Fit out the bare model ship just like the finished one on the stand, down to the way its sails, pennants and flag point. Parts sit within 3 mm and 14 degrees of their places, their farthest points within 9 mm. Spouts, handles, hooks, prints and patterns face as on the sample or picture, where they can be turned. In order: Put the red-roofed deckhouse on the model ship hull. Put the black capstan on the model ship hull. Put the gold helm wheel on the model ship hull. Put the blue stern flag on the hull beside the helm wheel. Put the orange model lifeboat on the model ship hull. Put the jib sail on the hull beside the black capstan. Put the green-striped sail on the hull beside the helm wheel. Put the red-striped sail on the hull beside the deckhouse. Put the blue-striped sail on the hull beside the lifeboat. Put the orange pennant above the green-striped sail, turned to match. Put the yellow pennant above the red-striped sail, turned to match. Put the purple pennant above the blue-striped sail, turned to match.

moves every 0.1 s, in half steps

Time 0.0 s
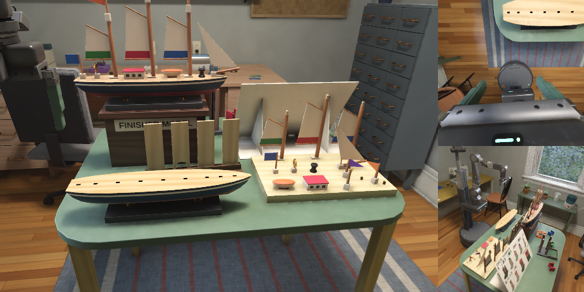C526 R421548363500600500598500519110e442475280

R501504503
R499498502
R499486504e517482459
R499472504e516466461
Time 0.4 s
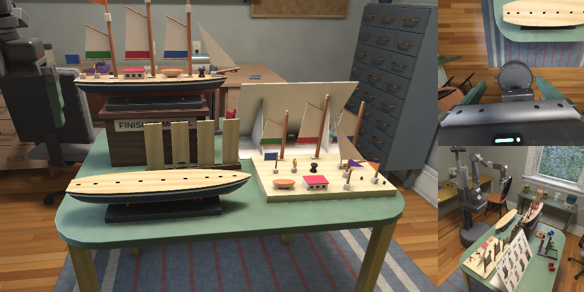C526 R421546363500600500598500519110e442474280

R499460504e516456461
R499450502e517456457
R499452502e517456457
R499458502e517456459
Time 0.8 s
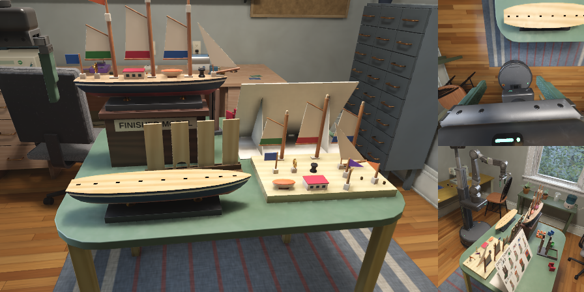C526 R421536363500600500598500519110e442465280

R501462504e517456459
R501462504e517456459
R499460504e517456459
R499460504e517456457
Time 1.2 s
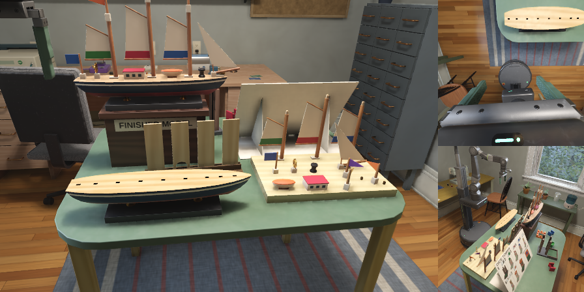C526 R421527363500600500598500519110e442456280

R499464504e517456457
R499464504e517456457
R499468502e517456457
R499478502e517462459
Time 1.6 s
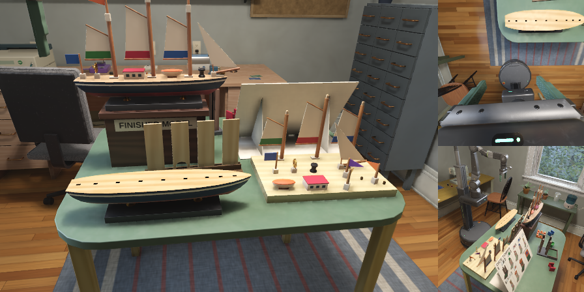C526 R421519363500600500598500519110e442447280

hold
hold
hold
hold
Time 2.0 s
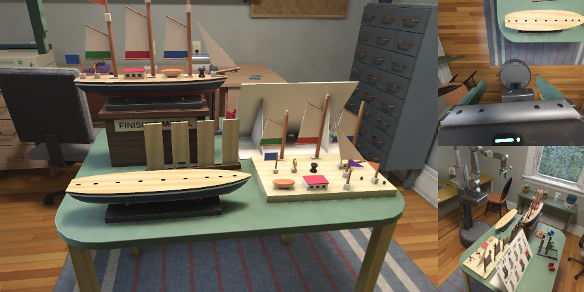C526 R421519363500600500598500519110e442445281

hold
B500499500
B500494500
B501486500
B502477500
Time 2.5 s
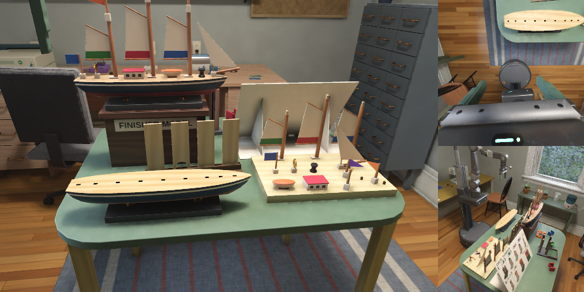C526 R423518363500600500598500519110e444445281

B502469499
B502461499
B503454499
B503447499
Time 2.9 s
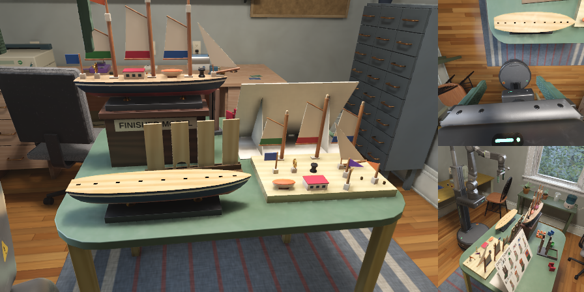C526 R439518367500600500598500518110e460445285

B503442499
B504437499
B504434499
B504431499
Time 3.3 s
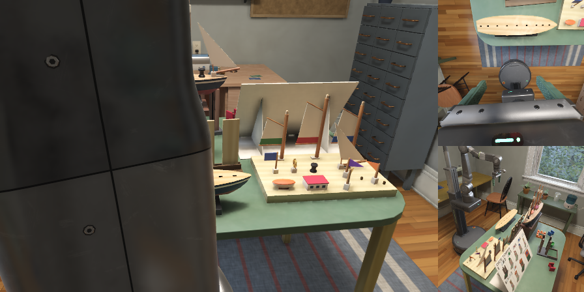C526 R465518374500600500598500518110e486445292

B504429499
B504429499
B504430499
B504431499
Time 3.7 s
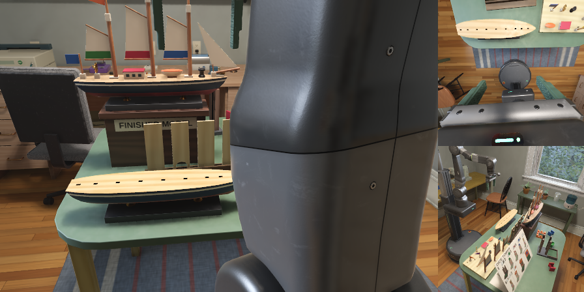C526 R495518381500600500598500518110e515445299

B504434499
B504438499
B504443499
B503449499
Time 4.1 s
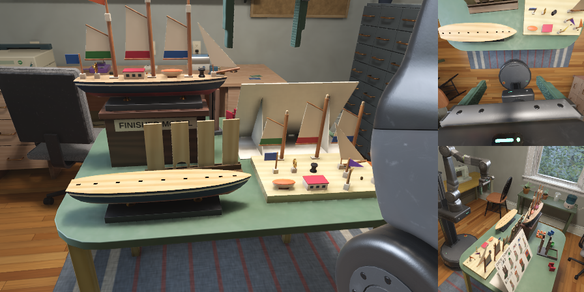C526 R522518388500600500598500517110e541445305

B503455499
B502463500
B502470500
B501479500
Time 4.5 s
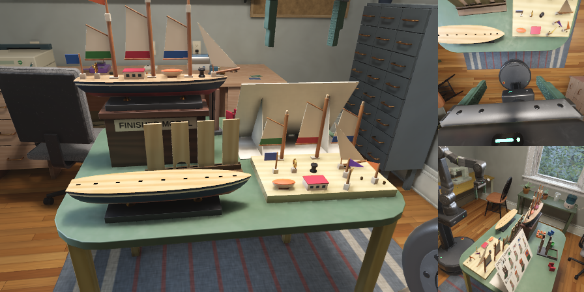C526 R539518392500600500598500517110e558445309

B501487499
hold
hold
hold
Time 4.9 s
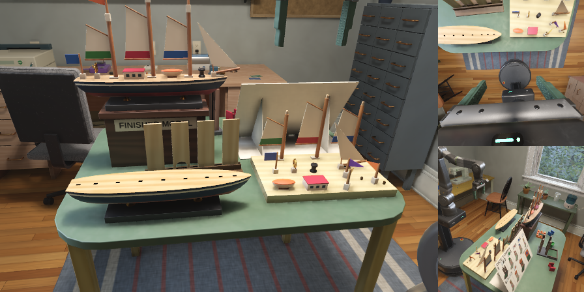C526 R542518393500600500599500517110e561445310

hold
hold
R516504517501502504460
R531506535504504508460
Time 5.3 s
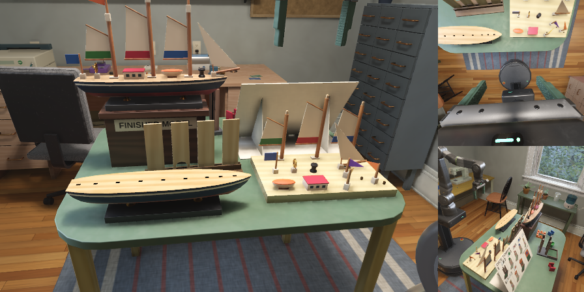C526 R543519393499600500599501517110e561445311

R548506555506506514460
R560504569510508522460
R572504579515512528460
R575506582516514530470
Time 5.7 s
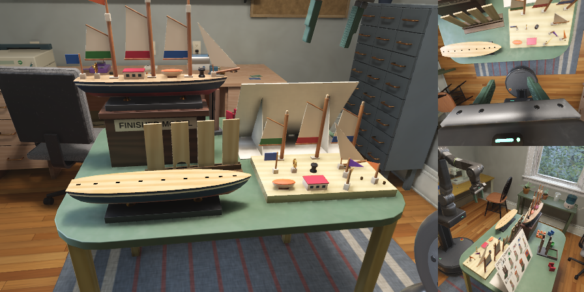C526 R555519407484598508598515511070e562445317

R575506584518514529500
R575504584518514529500
R574504579517512526500
R569504574516510522500
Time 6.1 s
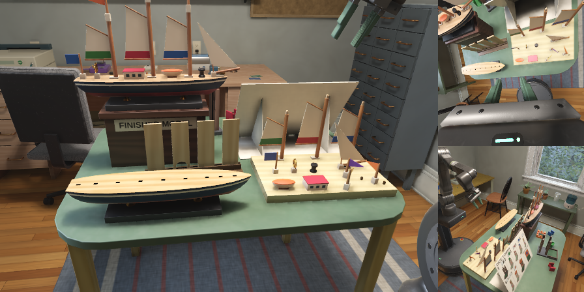C526 R571520424465591522593535505040e567448329

R553504558512508514500
R536504538508506509500
R519504520
hold
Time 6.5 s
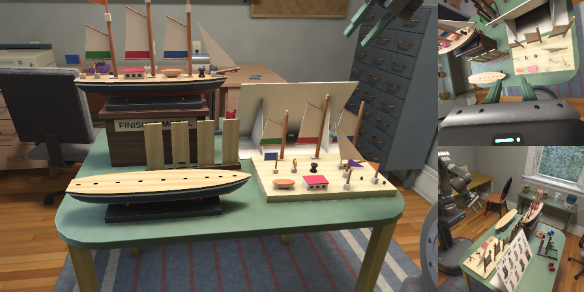C526 R580521432459586529590542503040e572450336

hold
hold
hold
hold
R496504505
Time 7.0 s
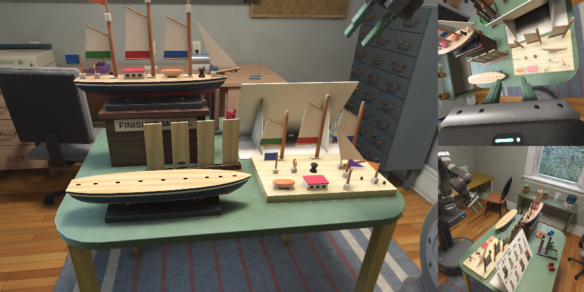C526 R580521433459586529591542503040e572450336

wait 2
R499502504
hold
R499504504
R500520508499496497500
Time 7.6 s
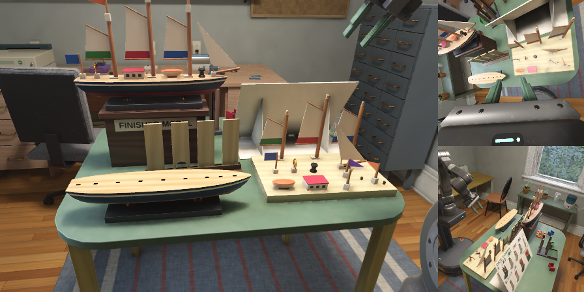C526 R580521433459586529591542504040e571450336

R500542515497490497500
R494568525495480494500
R491588531495472490500
R484598533493468487500
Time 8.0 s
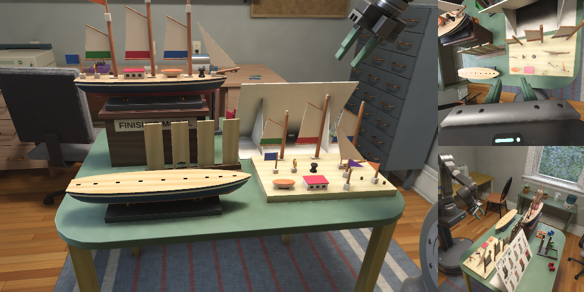C526 R578537438460590519591537517040e572454346

R478596531494466486500
R476590530494464486500
R477584528496464486500
R479582529496464484500
